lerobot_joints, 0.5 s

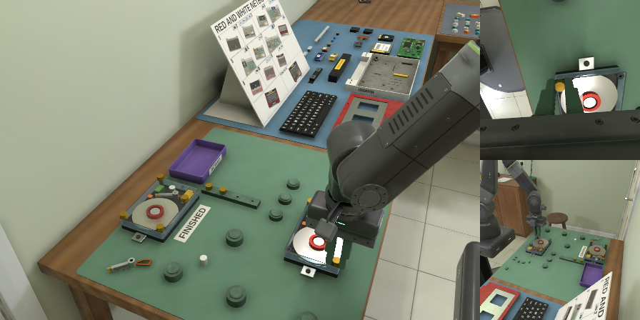R joints -23 28 117 0 35 115, 383 64 43, 0 0 -100, 100 -4 0, 12. Torso joints 409. Base. Camera 320 574 616, 35 -73 -59, -91 -42 -2
{"j1.pos": -22.5, "j2.pos": 27.8, "j3.pos": 117.1, "j4.pos": 0.2, "j5.pos": 35.0, "j6.pos": 114.5, "grip.pos": 11, "t1.pos": 408.7, "forward.pos": 0.0, "left.pos": 0.0, "turn_left.pos": 0.0}

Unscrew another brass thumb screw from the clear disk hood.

{"j1.pos": -22.5, "j2.pos": 28.0, "j3.pos": 116.9, "j4.pos": 0.2, "j5.pos": 35.2, "j6.pos": 45.5, "grip.pos": 0, "t1.pos": 408.7, "forward.pos": -0.2, "left.pos": 0.1, "turn_left.pos": 0.0}
